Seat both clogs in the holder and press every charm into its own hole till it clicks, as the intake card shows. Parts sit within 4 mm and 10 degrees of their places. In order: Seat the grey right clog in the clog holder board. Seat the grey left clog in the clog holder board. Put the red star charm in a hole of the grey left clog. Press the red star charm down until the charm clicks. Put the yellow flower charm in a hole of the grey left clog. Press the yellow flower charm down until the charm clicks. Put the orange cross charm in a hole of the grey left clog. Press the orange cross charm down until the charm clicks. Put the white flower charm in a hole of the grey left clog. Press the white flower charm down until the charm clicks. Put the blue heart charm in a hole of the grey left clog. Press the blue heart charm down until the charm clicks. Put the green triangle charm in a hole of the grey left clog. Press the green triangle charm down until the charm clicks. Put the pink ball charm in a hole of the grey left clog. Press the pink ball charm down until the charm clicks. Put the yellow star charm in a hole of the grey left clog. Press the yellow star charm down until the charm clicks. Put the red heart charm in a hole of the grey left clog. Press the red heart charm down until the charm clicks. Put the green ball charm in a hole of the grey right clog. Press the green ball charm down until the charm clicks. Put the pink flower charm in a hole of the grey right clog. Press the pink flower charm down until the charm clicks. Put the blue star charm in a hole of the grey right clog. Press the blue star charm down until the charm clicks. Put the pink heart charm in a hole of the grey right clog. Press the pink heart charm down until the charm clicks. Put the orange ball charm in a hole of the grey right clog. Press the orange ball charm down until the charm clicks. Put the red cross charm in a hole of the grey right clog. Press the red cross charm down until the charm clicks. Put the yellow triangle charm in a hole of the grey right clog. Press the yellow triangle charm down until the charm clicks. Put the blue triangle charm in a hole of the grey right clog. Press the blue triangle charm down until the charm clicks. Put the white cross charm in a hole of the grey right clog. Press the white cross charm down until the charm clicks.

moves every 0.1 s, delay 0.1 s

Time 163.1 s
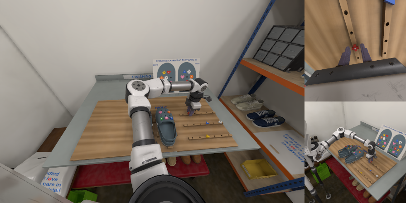C542 R566637369501600500508500400031e485564331

R500500500500500500469
hold
hold
hold
hold
hold
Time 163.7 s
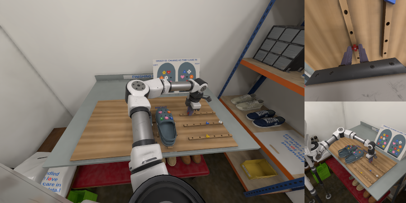C542 R565637369501600500508500400020e485565331

R500499500
R500494500
R498488499
R488481496498500500500
R476477491496500500500
R466474488495500499500
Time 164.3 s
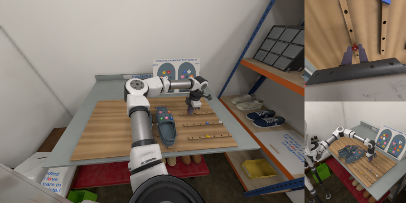C542 R564632368501600499507499400020e483562330

R461472486494500499500
R458473485494500500500
R457476485494500500500
R456480484494500500500
R455483484494500500500
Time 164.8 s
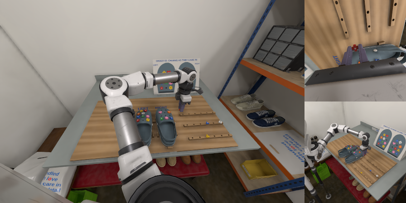C542 R544619361502600490507490401020e465556321

R457487485495500500500
R461491486495501500500
R471494489496501501500
R481497493
R491499497499500500500
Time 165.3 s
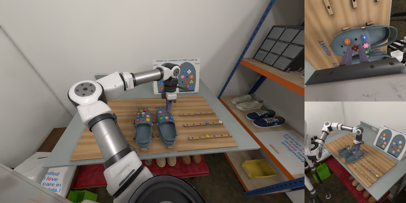C542 R523612354502598482506482402020e450554310

hold
hold
hold
hold
hold
R500510498
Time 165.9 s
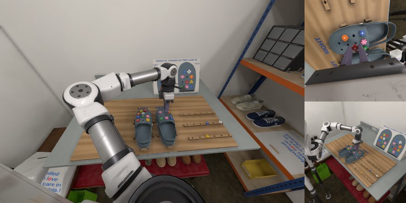C542 R521612353502598481506481402020e448554309

R500518496500501499500
R500519496
R500513497
R500507499
R500503500500500500510
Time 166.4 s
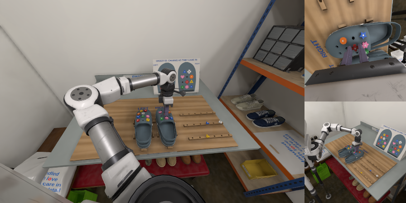C542 R521619351503598481505481402020e447557309

R500502501500500500506
hold
hold
R500501499
R500498500
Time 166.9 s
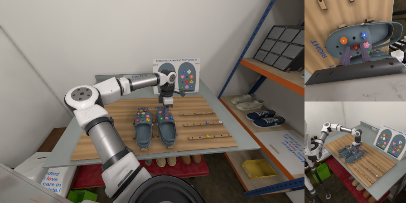C542 R521619352503598481505481402029e447557309

R500495501
R500495501
hold
hold
hold
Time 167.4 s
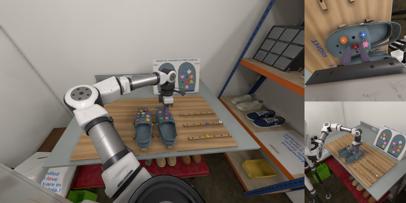C542 R521618352503598481505481402026e447557309

R500500500500500500474
hold
hold
hold
hold
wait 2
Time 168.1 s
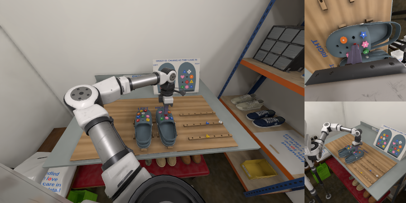C542 R521618352503598481505481402000e447557309

hold
R500502499
R500505498500499501500
R500509498
R501512498500500501500
R501515497
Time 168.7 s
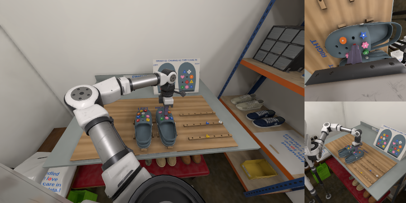C542 R521619352502598482506482402000e447557309

hold
hold
R500503500
R502492501499500500525
R514482496501500500500
R528477489503500500531
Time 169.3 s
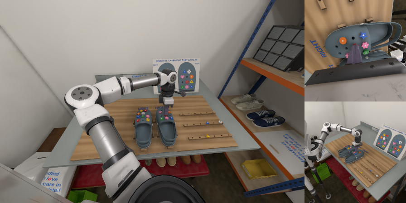C542 R521618351501598481506481402000e448556309

R541485482504500500500
R548496480504499500500e521504518
R549508478504499500500e524510521
R548516478504500500500e527507521
R547519479504500500500
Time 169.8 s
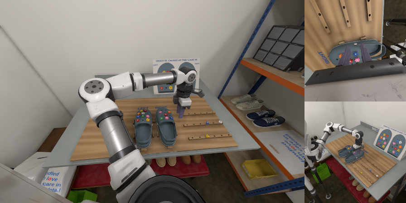C542 R541613343501599488507487401031e457554316

R548520479504500500500
R547521479505499500500
R547520479505499500500
R545518480504500499500
R540516482503500499500
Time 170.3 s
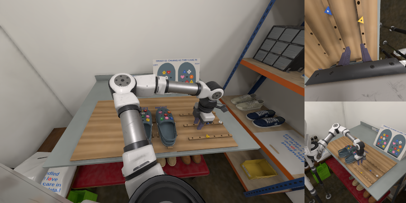C542 R566624332500600496508496400031e477555326

R530512487503500500500
R520508492
R509504496
hold
R500500500
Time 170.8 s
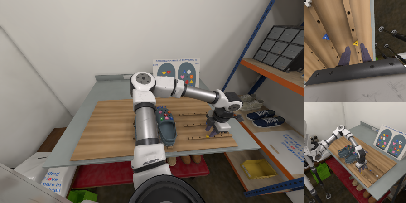C542 R580629326500600499508499400031e491556330

hold
hold
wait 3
R500511500
R500521500
R500521500
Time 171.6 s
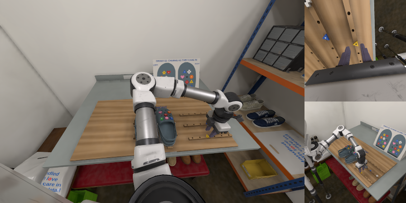C542 R580631326501600499508499400031e491557330

R500512500501500500500
R500505500
hold
hold
R500500500500500500469
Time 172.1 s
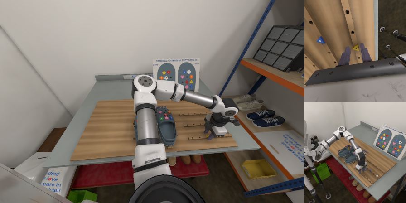C542 R580637326501600500508500400031e492559331

hold
hold
hold
R500499500
R500494500
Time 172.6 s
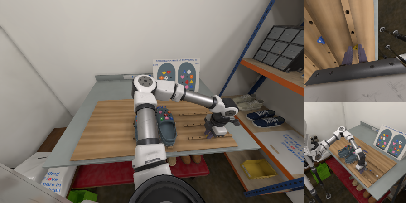C542 R580637326501600500508500400017e492559331

R498488501
R485482508498500502500
R471478516496500505500
R461476523495499507500
R456475525495499508500
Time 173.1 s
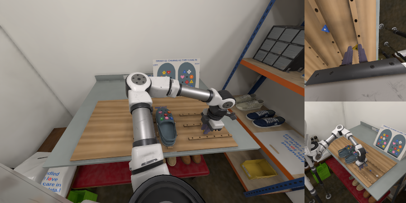C542 R572629330496600497508497400017e487556329

R453476526495500508500
R452477527495500508500
R452480527495500508500
R451484527495500508500
R452487527496500508500
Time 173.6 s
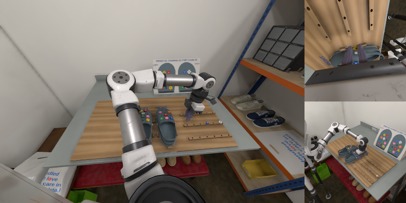C542 R548617344483598488509489401017e474551323

R456490525496500507500
R467494519497500506500
R479497512498500504500
R490499506
hold
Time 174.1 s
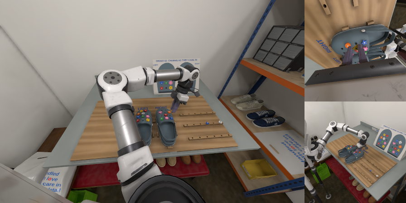C542 R530613354474595482511484402017e468550320

hold
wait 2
R498509498499499500500
R495518496499499499500
R494519496
R496513497
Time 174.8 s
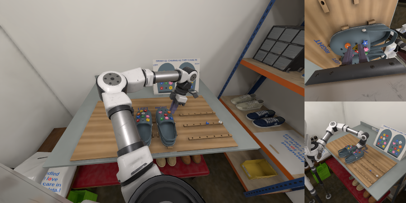C542 R529617353474595481511484402017e466551320

R499507499
R500503500499500500510
R500502500499500500506
hold
hold
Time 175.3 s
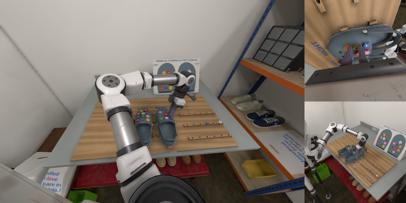C542 R528620353475595481511483402017e465553320

hold
R500502500
R500501501
R501498501
R502495502
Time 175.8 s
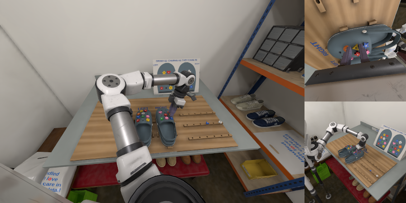C542 R528620353475595480511483402023e465553320

hold
hold
hold
R500500500500500500477
hold
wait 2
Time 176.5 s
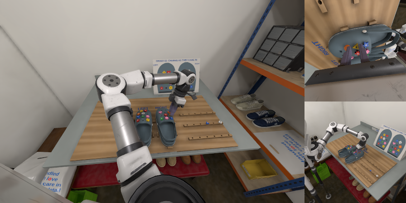C542 R529619353475595481511483402023e466552320

hold
hold
hold
R499503498501501501500
R497507495
R496510495
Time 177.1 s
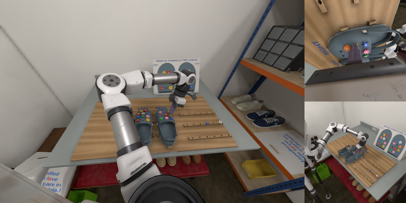C542 R529619353474595481511483402000e466552320

R496513496
R496514497
hold
R497513497499500500500
hold
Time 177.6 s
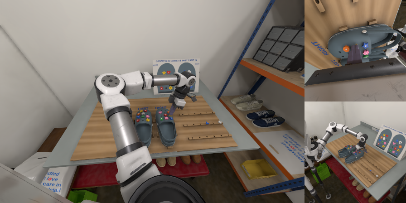C542 R528620352474595483510485402000e465553320

R497511497
R500502499
R505493500499500500531
R522489500501500498500
R539489499503500495500
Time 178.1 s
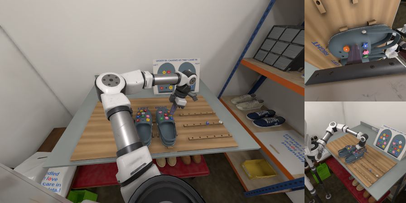C542 R530618352474595483510485402000e466552319

R552499498504500493500
R557508498505500492500
R558514497505500492500
R558516496505500492500
R557517497505500493500
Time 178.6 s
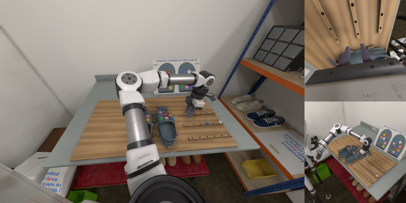C542 R557620351486598490509491401031e479554326

R557516497505500492500
R555515497505500492500
R549514498505500493500
R537511498504500495500
R524507499503500496500
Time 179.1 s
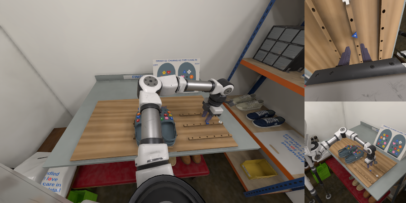C542 R585628349498600498508498400031e497560331

R512503500
R504501500
hold
hold
hold
R500511500
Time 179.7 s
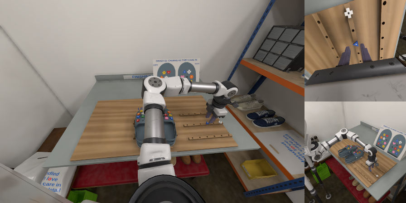C542 R589629349501600500508500400031e501561332

R500521500
R500520500
R500512500
hold
R500502500
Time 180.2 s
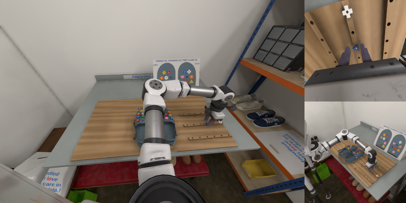C542 R589637349501600500508500400031e501565333

hold
R500500500500500500469
hold
hold
hold
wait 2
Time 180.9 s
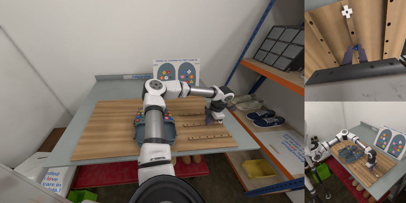C542 R589637349501600500508500400018e501565333

R500497500
R500492500
R492486503499500499500
R477482506497501499500
R463479510496501499500
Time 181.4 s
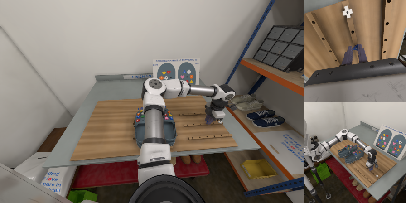C542 R588634349501600500508499400017e500563333

R455478511495500499500
R452479512495500499500
R451481513495501499500
R450483513495501499500
R449485513495500499500
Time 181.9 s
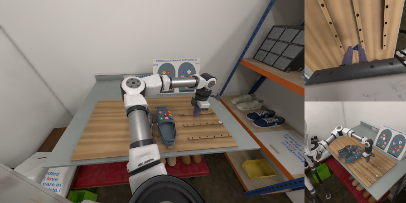C542 R566623355503600492506492401017e480560328

R448488514495500499500
R448490514495500499500
R448493513494501499500
R448495513495501499500
R449497514495501499500
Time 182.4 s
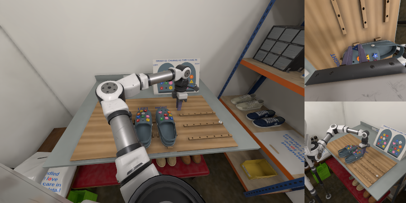C542 R539617362506598483505482402017e462561321

R452498513496500499500
R461500510496500500500
R472501507
R484501504499501500500
hold
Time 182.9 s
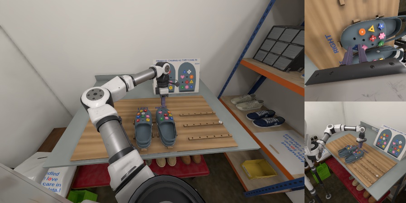C542 R517616368507597476504476403017e453563315

hold
hold
hold
hold
R501509498500499500500
R502517495500499499500
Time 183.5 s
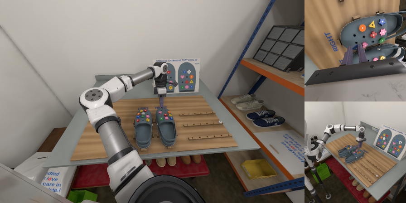C542 R515616368507597476504475403017e452563315

R502519494
R501514496
R500508498
R500504500500500500510
R500501501500500500506
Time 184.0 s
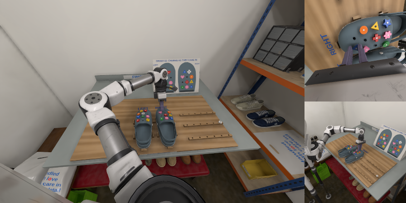C542 R516623366509597476504475403017e450567314

hold
hold
hold
hold
R500499500
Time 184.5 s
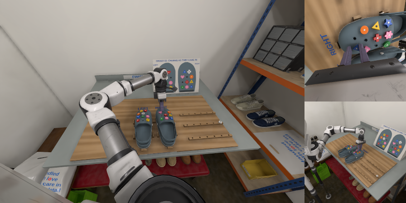C542 R516624367509597476504475403023e450567314

R500495501
R500492502
R500494501
hold
hold
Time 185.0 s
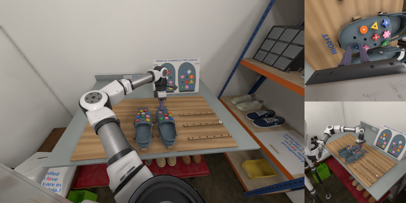C542 R516621367509597476504475403023e451566314

hold
R500500500500500500477
hold
hold
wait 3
R500502499
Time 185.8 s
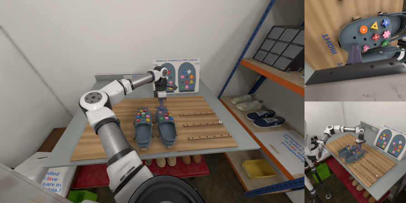C542 R516621367509597476504475403000e451566314

R500505496499500501500
R500509494
R501511495
R501514495
hold
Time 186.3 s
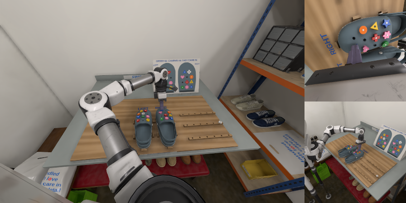C542 R516623366508597476505476403000e450566315

hold
R500502498
R502491500499500500516
R514483498500500500500
R529478495502500501531
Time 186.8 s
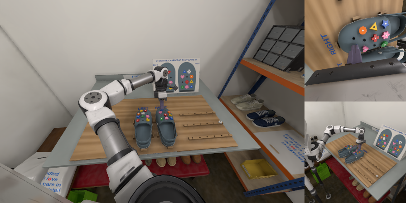C542 R517620366508597476505475403000e450566314

R542481493503500501500
R549485493504500501500
R551493492504500501500
R552500491504500501500
R552507491504499501500
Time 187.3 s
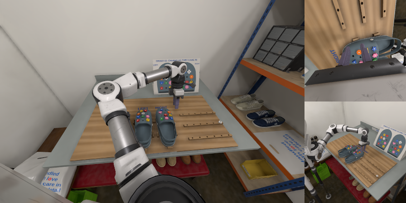C542 R540613362506598481505481402031e461560320

R552510492504499501500
R552512492504500501500
R552512492504500501500
R552513491504499501500
R552512491504499500500
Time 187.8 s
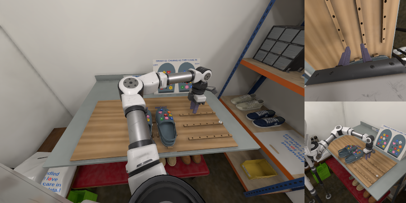C542 R567619358503599488506488401031e480560328

R551512491504500500500
R551512492504500501500
R552513492504500501500
R551512491504500501500
R548511492504499500500
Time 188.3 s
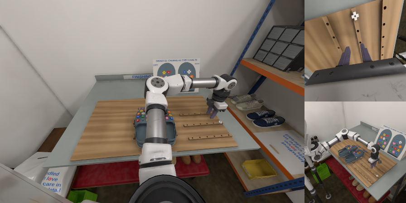C542 R594625353502600494507494400031e504562332

R543510493504499500500
R532508495503500500500
R521505496
R510502499501500500500
hold
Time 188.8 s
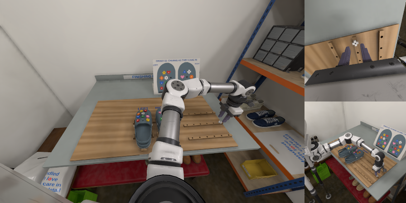C542 R611629350501600499508499400031e522564331

hold
hold
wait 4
R499511499
R499520499
R500520500
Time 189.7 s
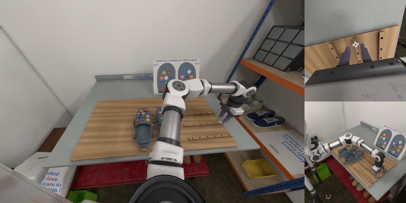C542 R611631350501600499508499400031e523565331

R500512500
R500506500
hold
hold
R500499500500500500469
